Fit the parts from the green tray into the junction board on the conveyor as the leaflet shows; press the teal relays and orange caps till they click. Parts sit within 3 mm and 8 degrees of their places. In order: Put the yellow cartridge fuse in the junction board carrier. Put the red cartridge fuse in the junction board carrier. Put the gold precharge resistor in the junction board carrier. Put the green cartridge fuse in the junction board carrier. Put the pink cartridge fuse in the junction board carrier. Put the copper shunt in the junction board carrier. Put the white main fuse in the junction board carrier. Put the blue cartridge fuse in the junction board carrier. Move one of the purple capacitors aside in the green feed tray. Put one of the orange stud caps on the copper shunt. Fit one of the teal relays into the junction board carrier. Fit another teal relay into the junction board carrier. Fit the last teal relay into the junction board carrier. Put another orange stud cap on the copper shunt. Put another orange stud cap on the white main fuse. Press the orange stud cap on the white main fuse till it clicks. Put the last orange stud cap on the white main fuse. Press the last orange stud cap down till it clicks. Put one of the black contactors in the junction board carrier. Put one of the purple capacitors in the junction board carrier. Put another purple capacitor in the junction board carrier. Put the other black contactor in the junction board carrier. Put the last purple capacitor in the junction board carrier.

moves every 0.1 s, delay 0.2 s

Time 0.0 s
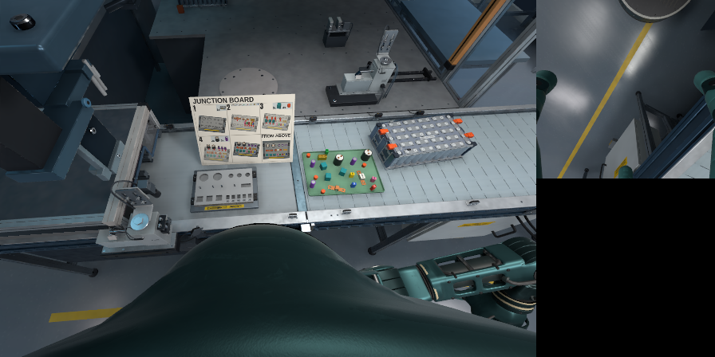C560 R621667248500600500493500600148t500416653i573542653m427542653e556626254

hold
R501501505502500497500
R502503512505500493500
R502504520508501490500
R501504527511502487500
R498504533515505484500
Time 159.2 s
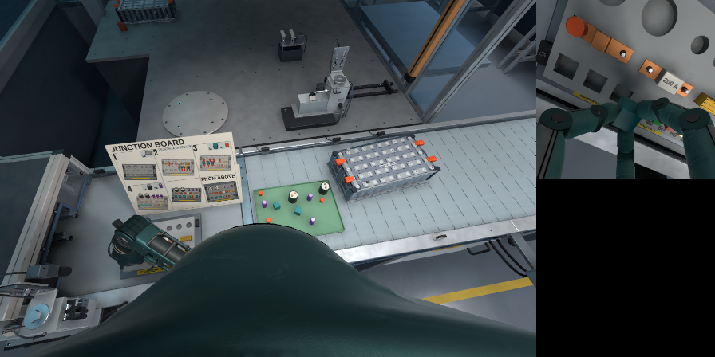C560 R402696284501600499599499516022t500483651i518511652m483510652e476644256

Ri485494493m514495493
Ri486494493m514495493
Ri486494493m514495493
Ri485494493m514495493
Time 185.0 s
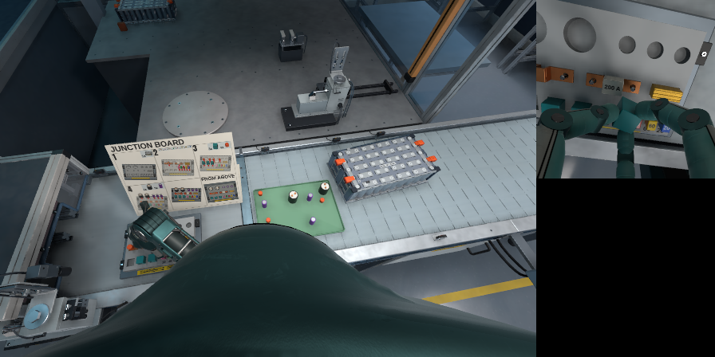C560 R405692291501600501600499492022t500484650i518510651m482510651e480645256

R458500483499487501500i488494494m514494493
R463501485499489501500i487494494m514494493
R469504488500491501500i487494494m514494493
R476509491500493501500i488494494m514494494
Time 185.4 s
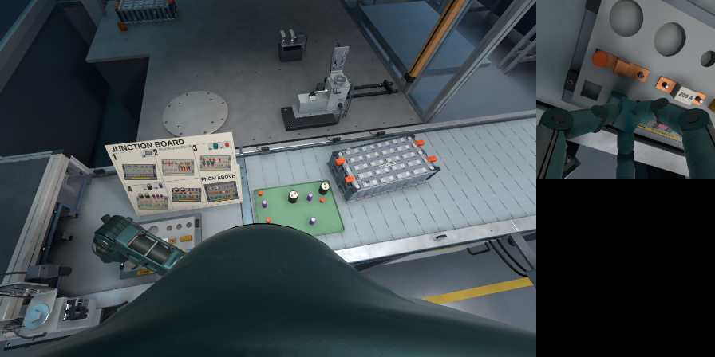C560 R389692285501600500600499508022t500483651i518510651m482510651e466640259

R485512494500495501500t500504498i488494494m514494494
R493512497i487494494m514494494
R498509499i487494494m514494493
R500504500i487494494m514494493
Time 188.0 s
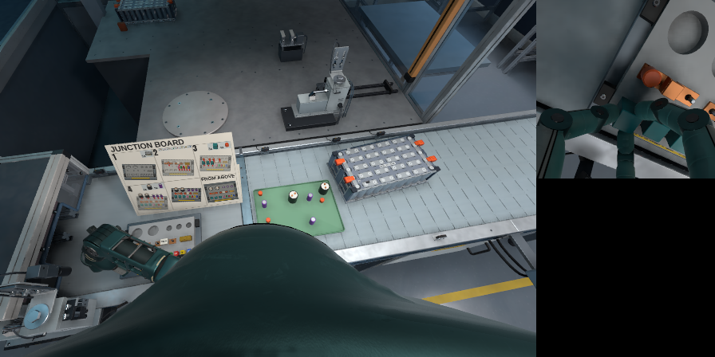C560 R381700282500600501599500516020t500485649i517510651m483510651e459636260

R500509500t500516491i470485479m532485478
R500509500i470485480m532485479
R500510500i470485480m532485479
R500510500i470485480m532485479
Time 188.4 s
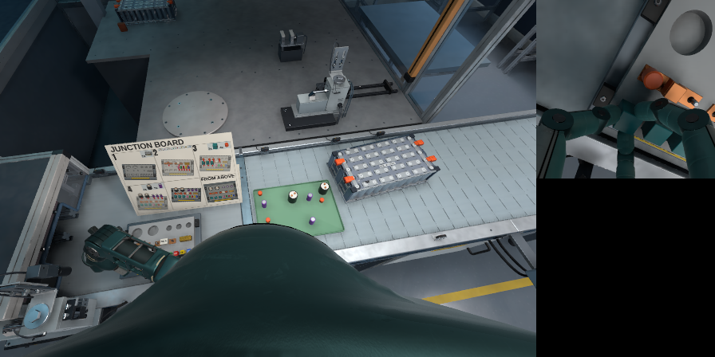C560 R380702282500600501599500516019t500486649i517510650m483510651e458636260

R500510500i470485480m532485479
Ri470486480m532485479
R501505500i470486480m532485479
R501503500i470486480m532486479
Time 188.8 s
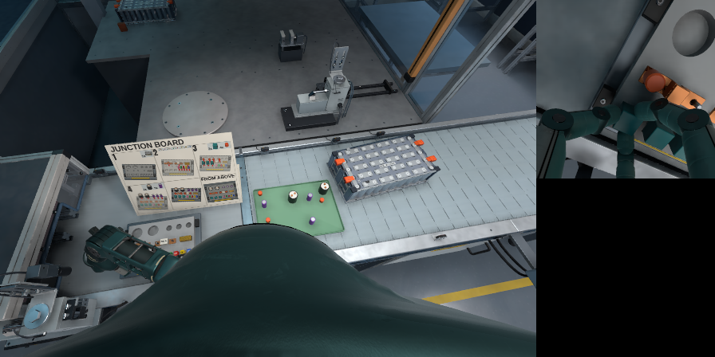C560 R380703282500600501599500516019t500485649i517510650m483510651e458636260

R501501500i470486480m532486479
R501499500i470486479m532486478
R501498500i470486479m532486478
Ri470486479m532486478
Ri470486479m532486478
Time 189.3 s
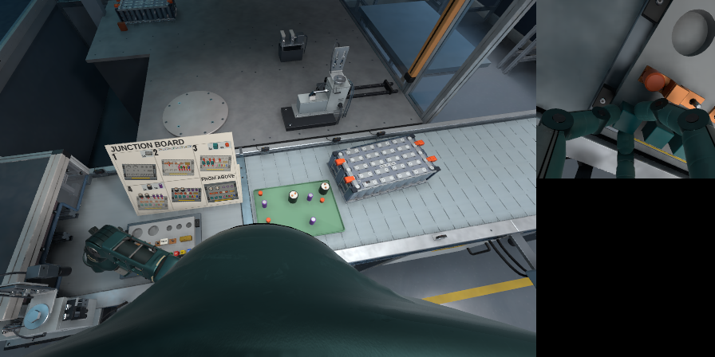C560 R381702282500600501599499516019t500485649i517510651m483510651e460636260

Ri469486479m532486478
Ri469486479m532486478
Rt500508496i483492491m518492491
Rt500499500i499500500m501500500
Ri501500500m499500500
Rt500499500i501500500m499501500
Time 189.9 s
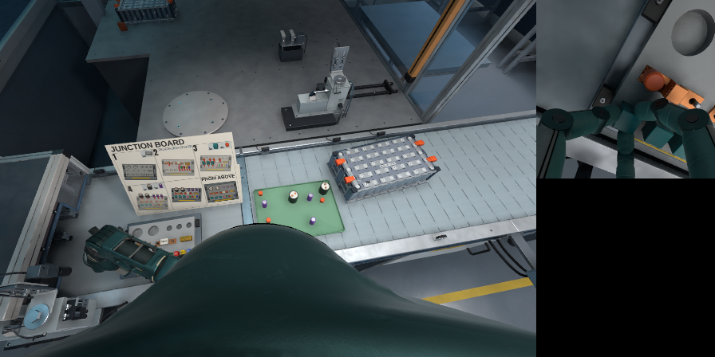C560 R381702282500600501599500516021t500484650i518510651m482510651e460636260

R501500500500499500500t500499499i501501499m499501499
Rt500498499
R501499500
Rt500499500
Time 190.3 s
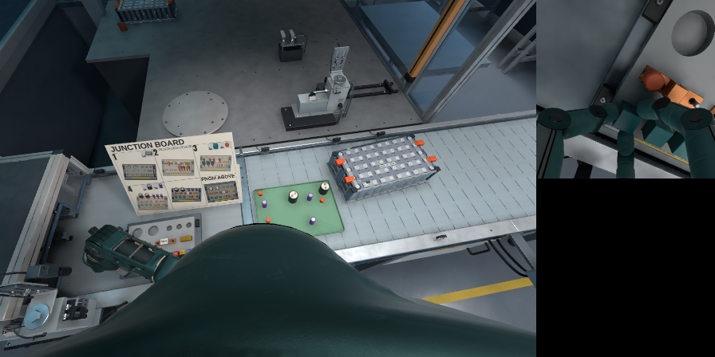C560 R381702282500600501599500517026t500482649i520511651m480512651e460636260

R500497500
R499493500
R499489500500501500500
R500487500t500499501
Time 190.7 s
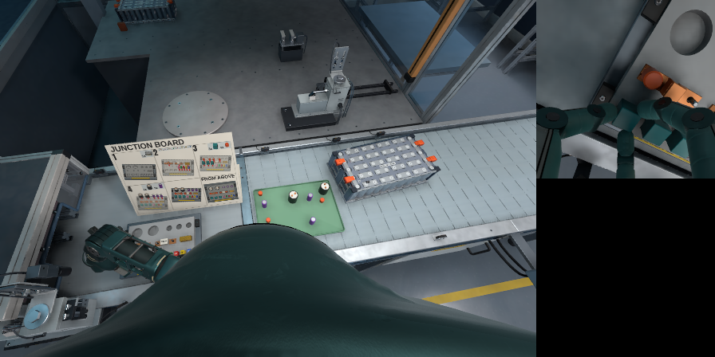C560 R381701282500600501599500517027t500481649i520511651m480512651e460636260

R501487500t500496502i501501501m499501501
R500489500t500495502i502501501m498501501
R500493500t500495502
Ri502501501m498501501
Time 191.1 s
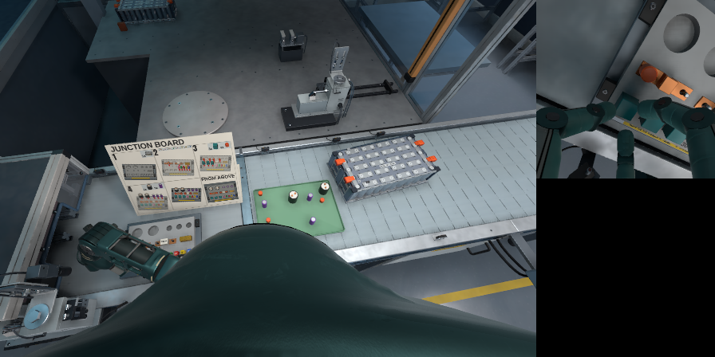C560 R381695282500600501599500516030t500478651i521512651m479512651e460637259

Rt500498501
hold
hold
R507500505499500500500t500504500i497498500m504498500
R516501511
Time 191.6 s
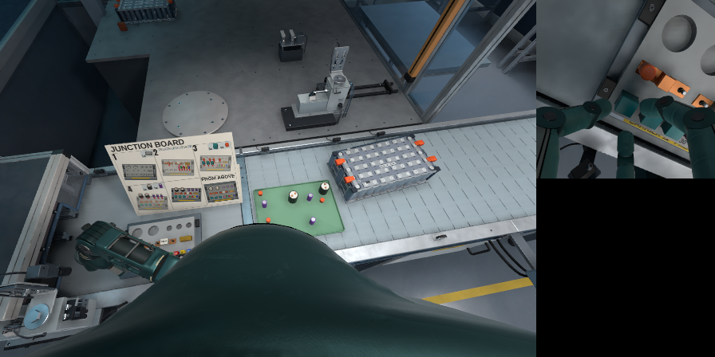C560 R382695282500600500599500516035t500474652i522513652m478513652e460637260

R524502516499501500500t500504500i496498500m504498500
R529502519t500506498i493496497m507496497
R535502522499501499500t500501500i499499500m501499500
R540503525499502499500t500505498i494497497m506496497
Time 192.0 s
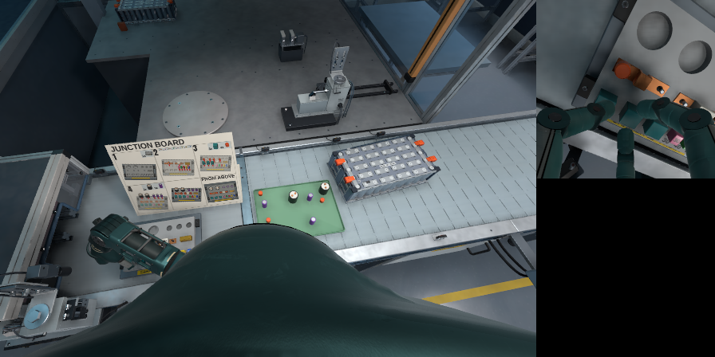C560 R391695288500600499599500515024t500480652i518510652m482510652e467640261

R547503528500502500500t500509496i488493494m512493494
R551502530500503500500t500498501i502501501m498501501
R554501530500504500500
R556501530500504499500
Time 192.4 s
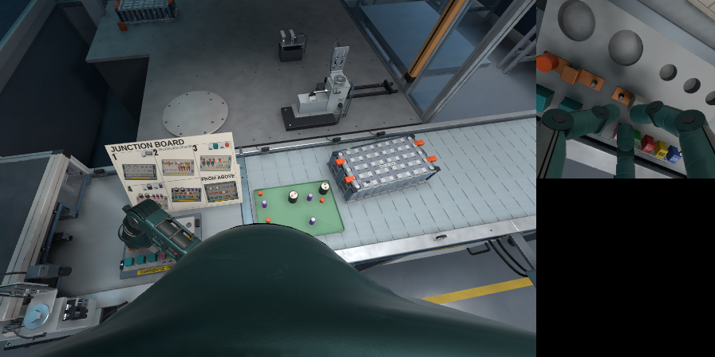C560 R410696300500600498599500512007t500486649i510506648m491505648e479644261

R556501528500505499500i504502502
R557500527500506499500
R558500526500507499500
R558501524500507499500
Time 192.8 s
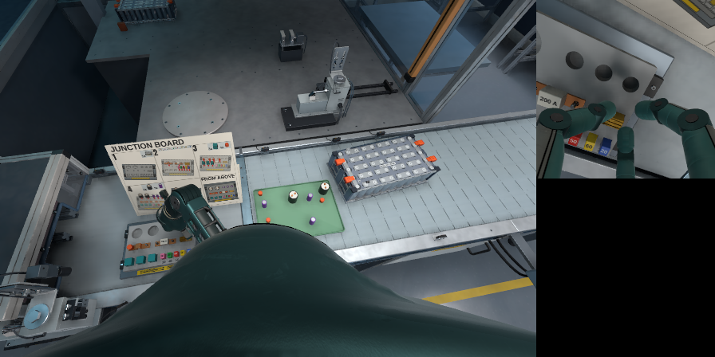C560 R435696312499600498600501504024t500479652i518510652m483510652e489646259

R558501523500508499500
R559500523500509499500
R559500522500510499500
R559500520500510499500
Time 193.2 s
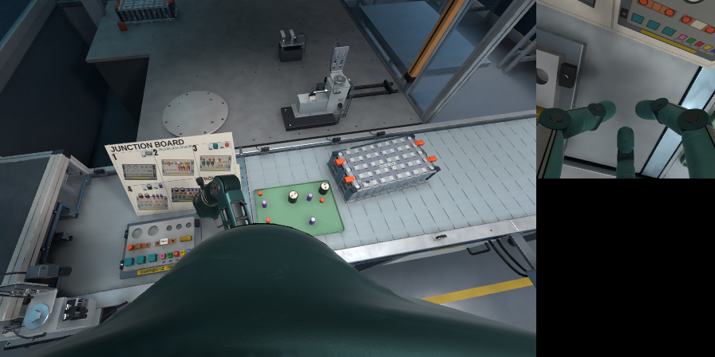C560 R460696322499600498600501492025t500479652i518510652m482510652e496647258

R560500519501511499500
R561499519501512499500
R561499518500513498500
R561500516500514498500
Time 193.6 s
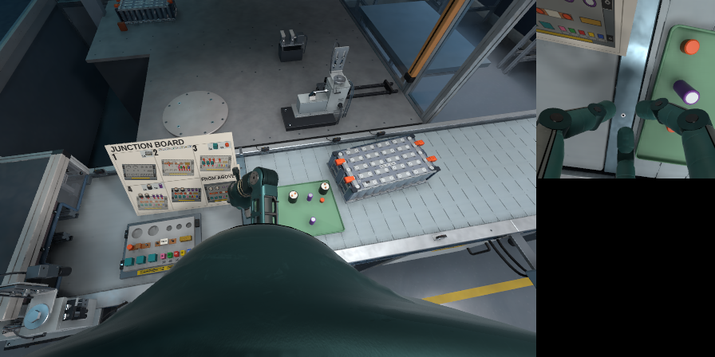C560 R486696330498600499597502476025t500479652i518510652m482510652e501646261

R562500515500515499500
R562500514500515499500
R561499513500515499500
R560498512500515499500
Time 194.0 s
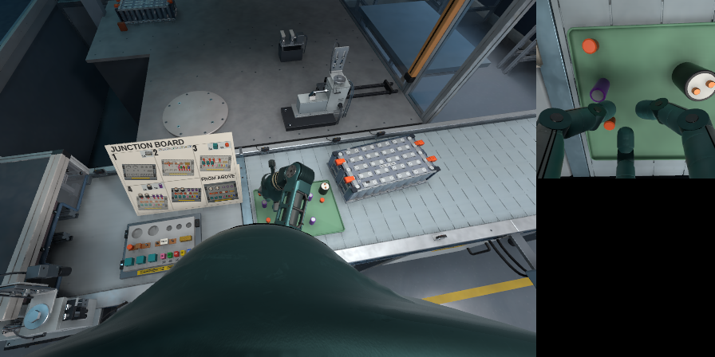C560 R513696336498600499589501455025t500479652i518510652m482510652e508645267

R557498510500515499500
R551499508500514498500
R544499506500513498500
R539498505500511499500
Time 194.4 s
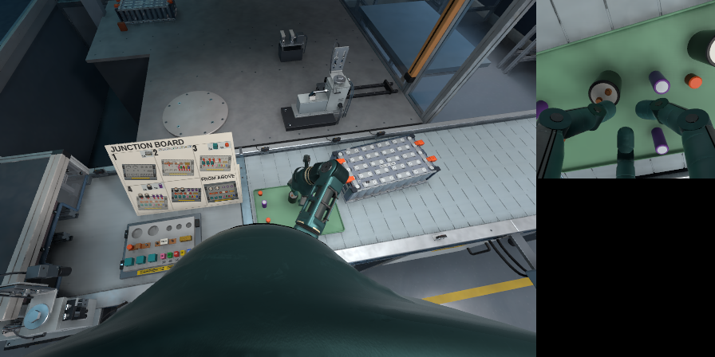C560 R538696340499600499577500437025t500479652i518510652m482510652e518641273

R533498504500510499500
R527499503501508499500
R520501502501506499500
R514502502500504500500
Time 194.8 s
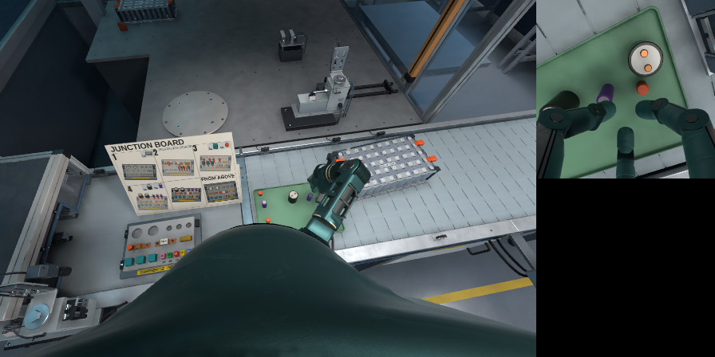C560 R553695342499600500567500426025t500479652i518510652m482510652e525638276

R507501501500502500500
hold
hold
hold
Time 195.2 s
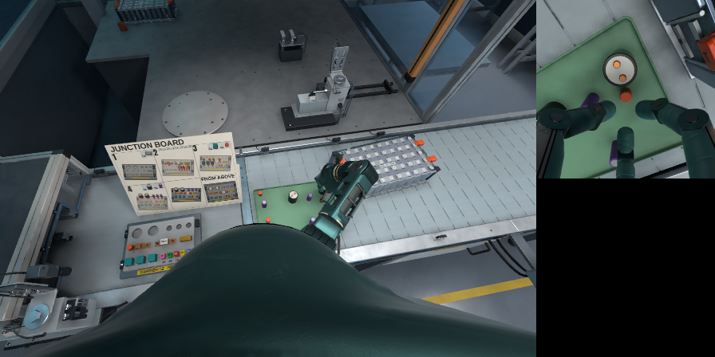C560 R557696342499600500564500423025t500479652i518510652m482510652e527636277

hold
hold
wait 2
R499511500
R499522500
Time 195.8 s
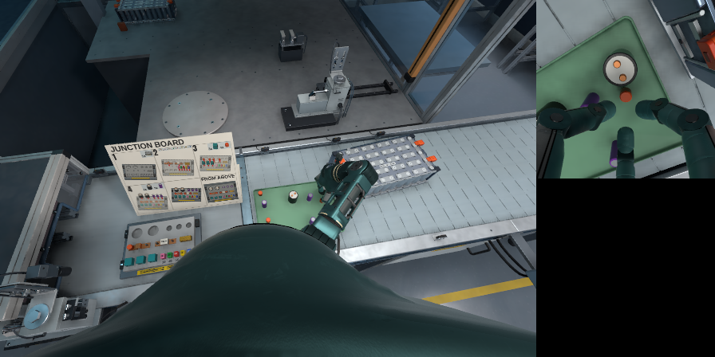C560 R557696342500600500564500423025t500479652i518510652m482510652e527636277

R500526500500501499500
R501525500
R500522500
R500515500
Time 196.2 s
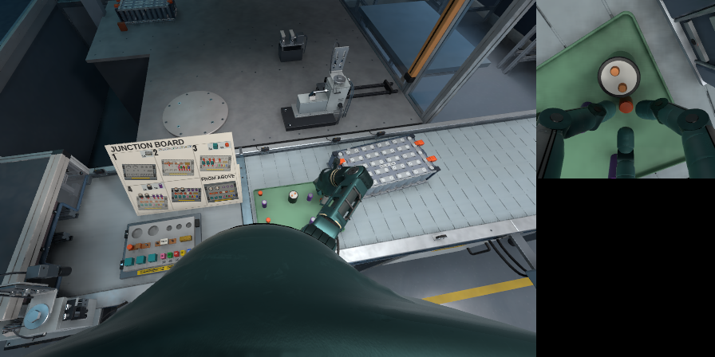C560 R556706342500600500564500423025t500479652i518510652m482510652e527636278

R500507500
R500502500
hold
hold
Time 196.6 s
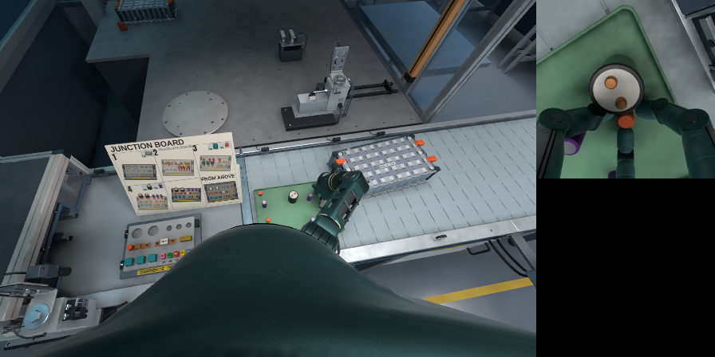C560 R556710342500600500563500423025t500479652i518510652m482510652e528635279

Rt500505500i496498500m503498500
hold
Rt500505500i496498500m504498500
Rt500505500i496498500m504498500
Rt500505500i496498500m504498500
Rt500501499i498499499m501499499
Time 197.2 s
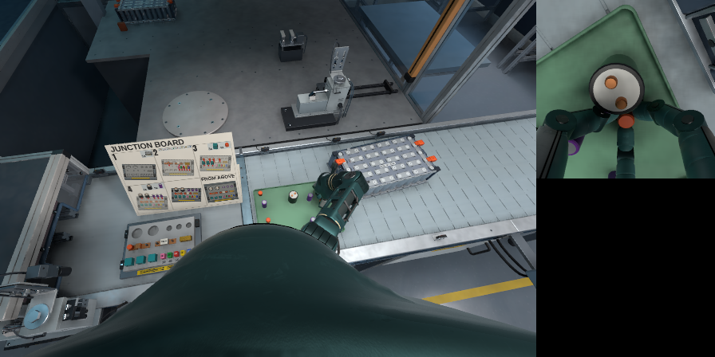C560 R556710342500600500563500423016t500484653i515508653m485509652e528635279

Rt500504497i493496496m506496496
Rt500509495i489493493m511494493
Rt500511494i487492492m513492492
Rt500510495m513493493
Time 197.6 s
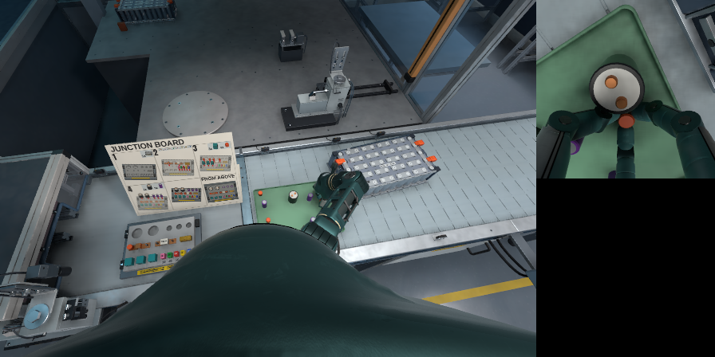C560 R556710342500600500563500423014t500486652i513508652m486508652e528635279

R500495500
R500486500
R500477500
R500470500
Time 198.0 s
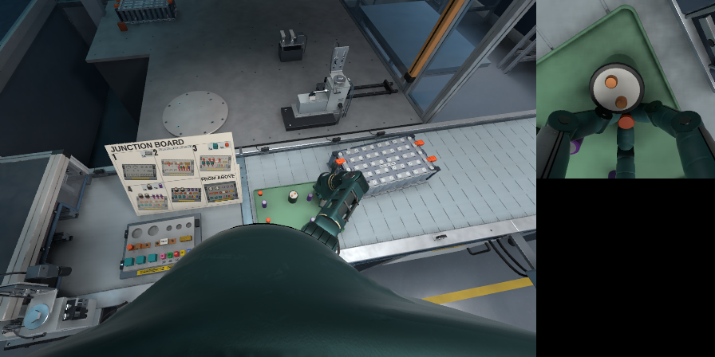C560 R556709342500600500563500423012t500486652i513507652m487507651e527636278

R491469500500496501500
R475475500499490501500
R459484499499484500500
R446493498499479500500
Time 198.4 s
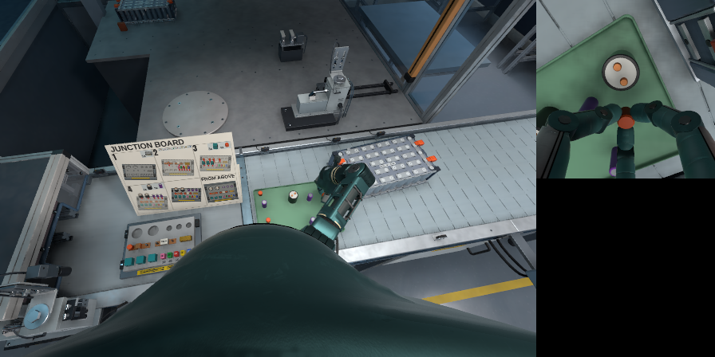C560 R554696342500600500567500426012t500486652i513507652m487507651e524638277

R438499497499476501500
R436501496499475501500
R437502495500476501500
R437503493500476501500
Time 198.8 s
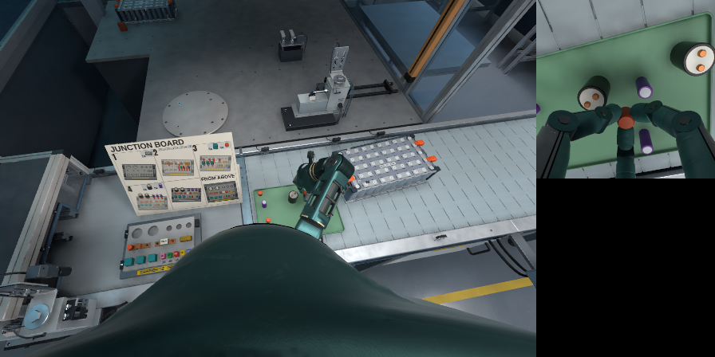C560 R530693341500600499587499450012t500486652i513507652m487507651e514641274

R437503491499476501500
R438502490499477501500
R438502489500477501500
R438502488500477501500
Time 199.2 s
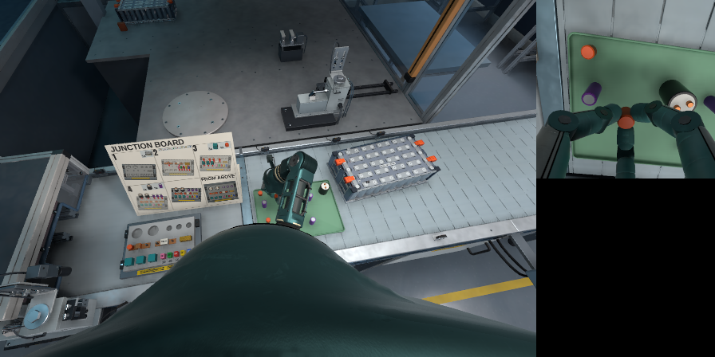C560 R502694338501600498599499485012t500486652i513507652m487507651e505643272

R438501486499477501500
R438500484499477501500
R439500484500478502500
R439500482500478502500
